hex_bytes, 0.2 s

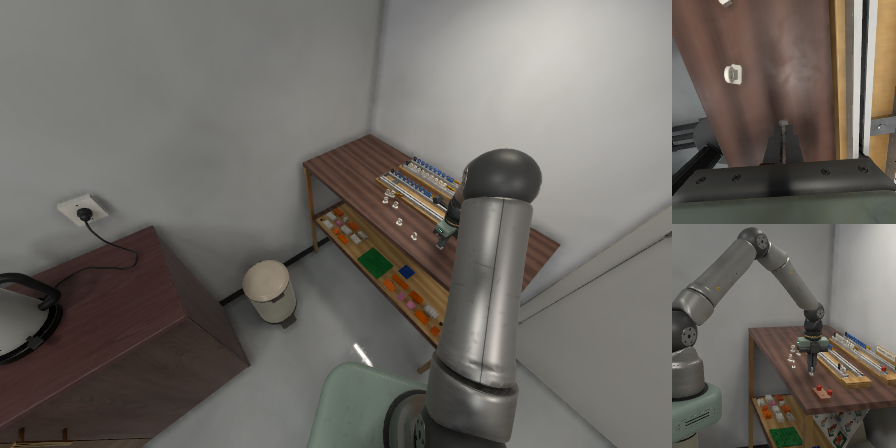R 384 698 516, 0 100 0, 84 0 54, 4. Base. Camera 1544, 0 75 66, 100 0 0

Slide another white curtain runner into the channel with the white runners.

800800800800800800FFC800800800
